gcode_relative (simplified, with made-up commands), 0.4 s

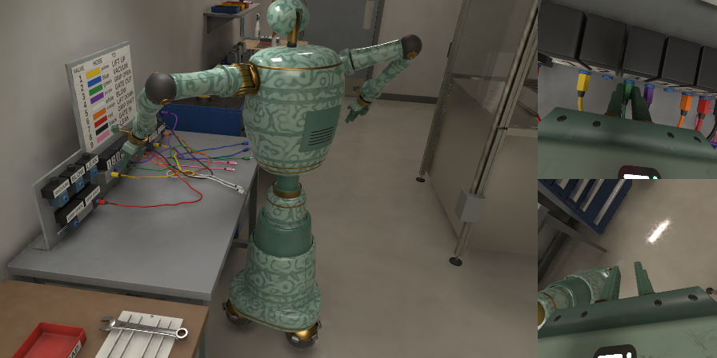R 104 -483 152, 49 0 -87, 1 -100 0, 26. L 289 596 107, 34 34 -87, 70 -71 0, 16. Base. Camera -1145 1042 827, 68 -56 -47, -61 -79 5

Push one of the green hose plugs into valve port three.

T2 G91 G1 X-6.9 Y-6.9 Z-0.4 A0.0 B0.0 C0.0 S0.0
M100 (base) 0.2 0.2 0.0
